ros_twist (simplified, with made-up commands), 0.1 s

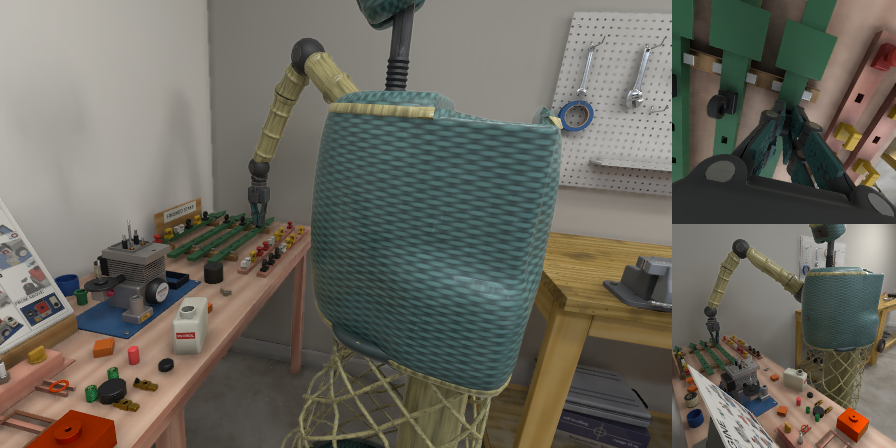R 711 -478 67, 0 -1 -100, -98 -21 0, 9. Base. Camera -151 749 529, 36 -88 -29, -91 -40 7

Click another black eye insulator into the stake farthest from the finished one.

twist: {linear: {x: 0.001, y: -0.004, z: -0.065}, angular: {x: 0.00, y: 0.00, z: 0.00}}
gripper: {position: 0.008}
cmd_vel: {linear: {x: 0.000, y: 0.000}, angular: {z: 0.00}}
